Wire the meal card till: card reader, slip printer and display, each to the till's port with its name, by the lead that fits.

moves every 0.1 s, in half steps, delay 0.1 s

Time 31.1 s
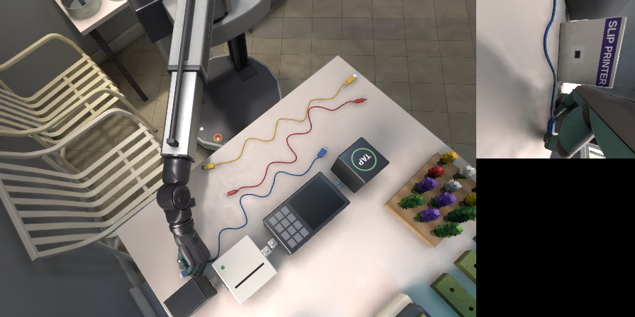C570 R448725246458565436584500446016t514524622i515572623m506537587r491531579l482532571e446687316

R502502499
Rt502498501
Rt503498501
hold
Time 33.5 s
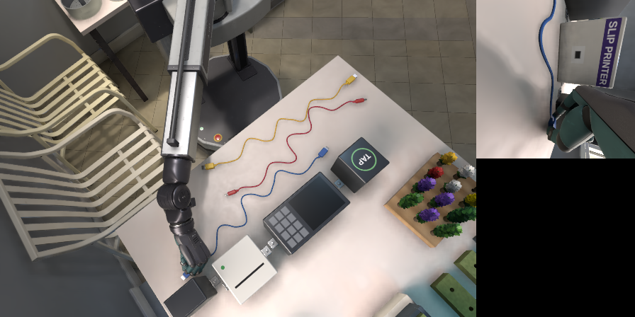C570 R448725246459565436584500446000t513534622i516562622m507533578r492529571l483530562e446687316

Rm500499496r500499496
Rm500499496r500499496l500501498
hold
Ri503485496m500500497r500500496
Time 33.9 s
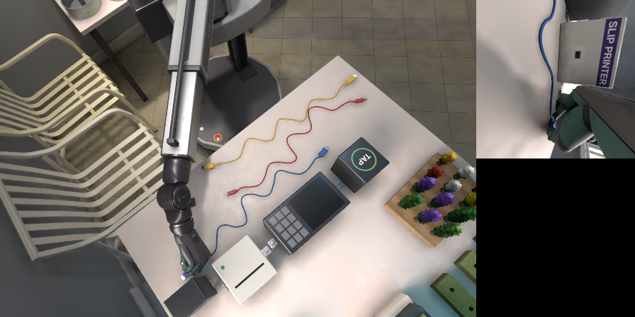C570 R448725246459565436584500446000t513534622i516562622m507532574r492528567l483530558e446687316

R500488500t504521491i503480494m500500497l500500499
R500472500
R505454503500498500500t504518493i502484495m500501498r500501498
R513440510500494500500t503511497i501492498r500501498
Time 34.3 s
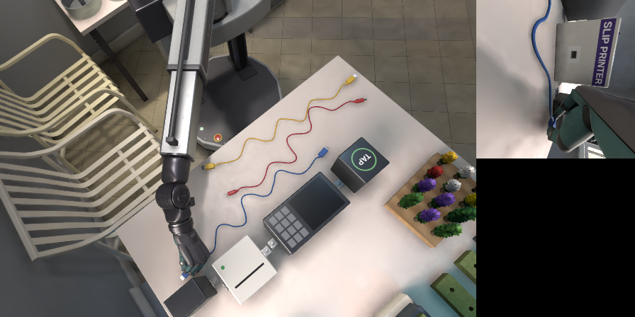C570 R448721246459565436584500446000t513534622i516561622m507532571r492528565l483531557e446682316

R528446529500484500500t503509497i501494498
R544464549498474501500
R556482560498468501500t503512496i501491498
R560492562500464500500t503514495i502488497
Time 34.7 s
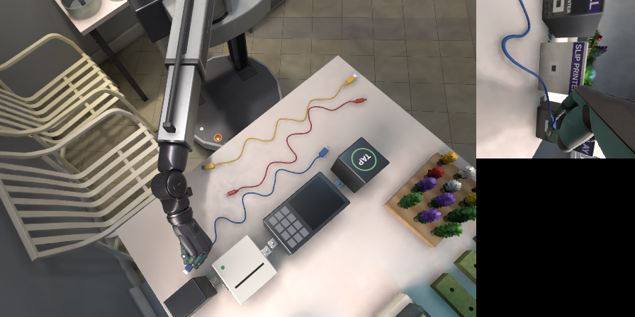C570 R456711254468564430591500459000t513534622i516562622m507533570r492529564l483531556e448674325

R561494564502462499500t503516494i502485496
R560496565502462499500t504518493i503483495
R561496566500462500500t504520492i503481494
R563496565500464500500t504522490i503479493
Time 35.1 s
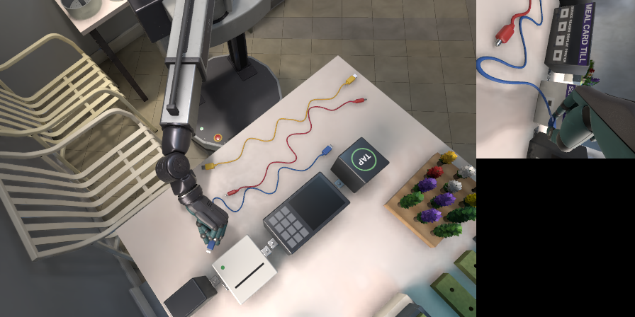C570 R470709269489564424599500486000t513535622i516562622m507533570r492529564l483531556e450673334

R563496562502464499500
R563498562502462499500
R561498564500462500500
R561496564500462500500
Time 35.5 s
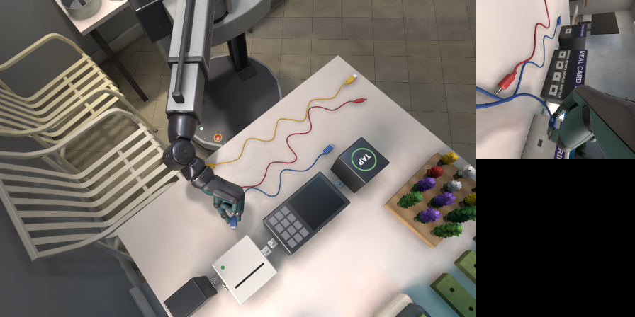C570 R485708283510564424599500514000t512535621i516562622m507533570r492529564l483531556e454672341

R563496562503462500500
R562498561503464500500t506521491i504479493
R562498561502464499500
R562496561502462499500
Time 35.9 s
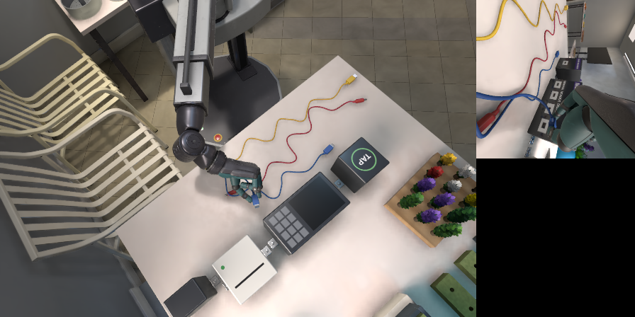C570 R499707298530564429592501540000t512535621i516561622m507533570r492529564l483531556e460671345

R559498550502466499500
R553502537502472499500
R545506518500480500500
R532508498501490502500t507520491i501480493
